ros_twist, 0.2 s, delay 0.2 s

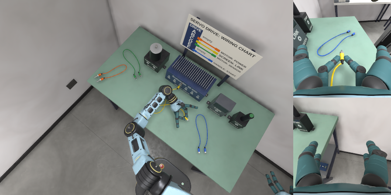R 480 -357 144, 83 19 -53, 22 -98 0, 112, tips 19 -66 131, 19 66 131, -19 66 131, -19 -66 131. L 461 243 100, -12 -89 -44, -99 14 0, 112, tips 19 86 120, 19 -86 120, -19 -12 133, -19 12 133. Base. Camera 132 296 1187, 24 20 -95, 62 -78 0

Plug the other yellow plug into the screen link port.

right_twist: {linear: {x: 0.000, y: 0.000, z: 0.000}, angular: {x: 0.00, y: 0.00, z: 0.00}}
right_gripper: {position: 0.112}
right_thumb: {thumb_x: 0.000, thumb_y: 0.000, thumb_z: 0.000}
right_index: {index_x: 0.000, index_y: 0.000, index_z: 0.000}
right_middle: {middle_x: 0.000, middle_y: 0.000, middle_z: 0.000}
right_ring: {ring_x: 0.000, ring_y: 0.000, ring_z: 0.000}
left_twist: {linear: {x: 0.091, y: -0.088, z: 0.055}, angular: {x: -0.06, y: -0.01, z: 0.87}}
left_gripper: {position: 0.112}
left_thumb: {thumb_x: 0.000, thumb_y: 0.000, thumb_z: 0.000}
left_index: {index_x: 0.000, index_y: 0.000, index_z: 0.000}
left_middle: {middle_x: 0.000, middle_y: 0.000, middle_z: 0.000}
left_ring: {ring_x: 0.000, ring_y: 0.000, ring_z: 0.000}
cmd_vel: {linear: {x: 0.000, y: 0.000}, angular: {z: 0.00}}
